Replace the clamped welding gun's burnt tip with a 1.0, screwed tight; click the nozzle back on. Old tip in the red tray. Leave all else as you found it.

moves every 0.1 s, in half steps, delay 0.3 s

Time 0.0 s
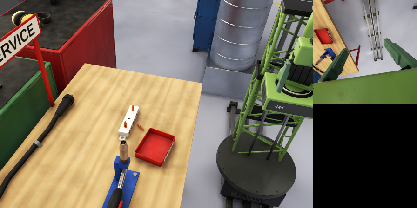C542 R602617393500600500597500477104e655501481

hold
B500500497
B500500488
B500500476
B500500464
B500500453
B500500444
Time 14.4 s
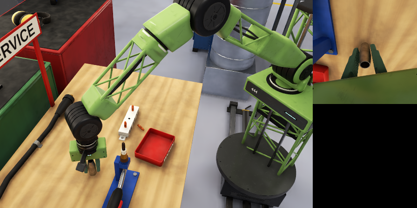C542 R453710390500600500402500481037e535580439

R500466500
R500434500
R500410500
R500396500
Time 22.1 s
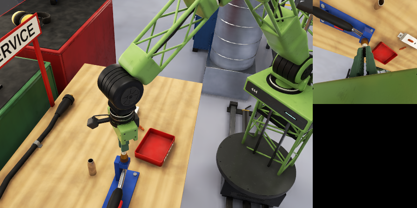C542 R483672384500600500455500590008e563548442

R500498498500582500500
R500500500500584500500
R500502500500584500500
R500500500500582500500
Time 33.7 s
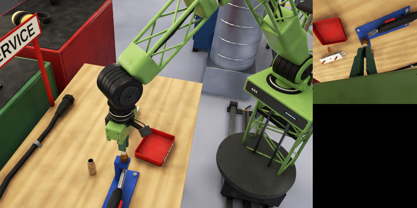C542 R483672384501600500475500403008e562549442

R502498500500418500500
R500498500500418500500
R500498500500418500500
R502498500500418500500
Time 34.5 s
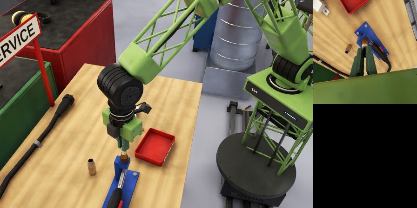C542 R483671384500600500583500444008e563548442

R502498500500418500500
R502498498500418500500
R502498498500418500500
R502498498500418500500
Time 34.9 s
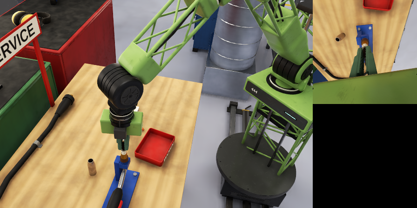C542 R482671384500600500600500502008e563548442

R502500498500418500500
R502500498500418500500
R502500498500418500500
R502500500500418500500
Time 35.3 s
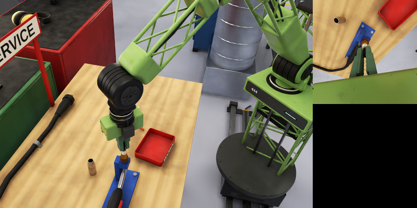C542 R482671384500600500581500559008e563548442

R502500500500420500500
R502498498500420500500
R502498498500418500500
R502498498500418500500
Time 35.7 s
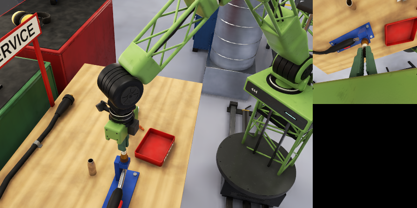C542 R482671384499600500531500595008e563548442

R502498500500420500500
R502500500500446500500
R502500500500478500500
hold
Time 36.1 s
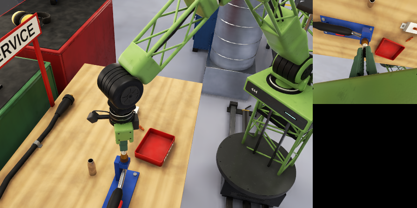C542 R482671384500600500471500596008e563548442

hold
R502500500500536500511
R502500500500570500500
R502500500500582500500
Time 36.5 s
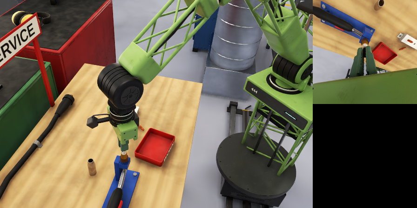C542 R482671384499600500455500589008e563548442

R500500500500582500500
R500500500500582500500
R500500500500582500500
R500500500500582500500
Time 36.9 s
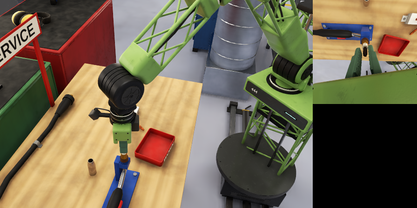C542 R483671383499600500502500600019e563548442

R500500500500582500500
R500500500500582500500
R500500500500582500500
R500500500500582500500
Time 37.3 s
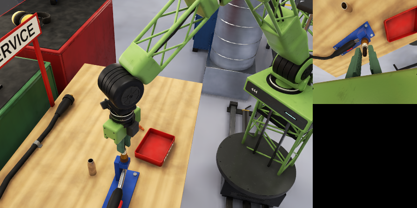C542 R483671383500600500559500581019e563548442

R500500500500582500500
R500500500500580500500
R500500500500580500500
R500500500500582500500
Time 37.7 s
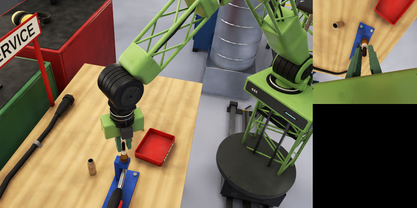C542 R483671383500600500595500531019e563548442

R500500500500582500500
R500500500500582500500
R500500500500582500500
R500500500500582500500
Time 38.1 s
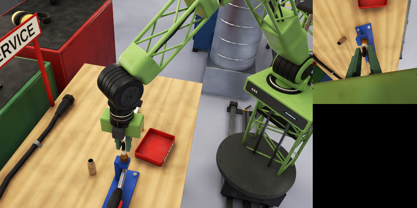C542 R483671383500600500596500471019e563548442

R500500500500582500500
R500500500500580500500
R500500500500580500500
R500500500500582500500
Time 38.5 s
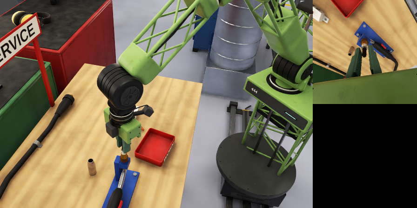C542 R483671383500600500567500426019e563548442

R500500500500582500500
R500500500500582500500
R500500500500582500500
R500498500500582500500
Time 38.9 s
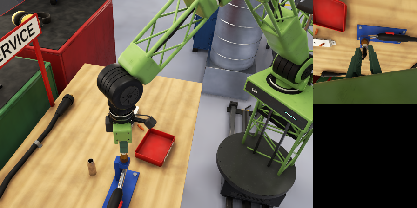C542 R483671383500600500512500401019e563549442

R500500500500582500500
R500500500500580500500
R500500500500580500500
R500500500500582500500
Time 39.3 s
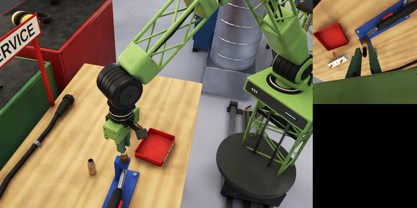C542 R483671383501600500446500416019e562549442

R500500500500582500500
R500500500500582500500
R500500500500550502481
R500500500500486502500
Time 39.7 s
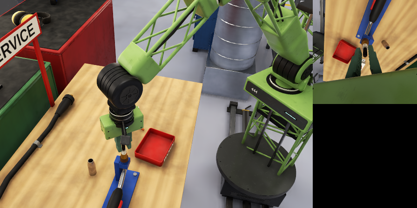C542 R483671383501600500407500463019e562548442

R500500500500436500500
R502500500500420498500
R502500500500418500500
R500498500500418500500
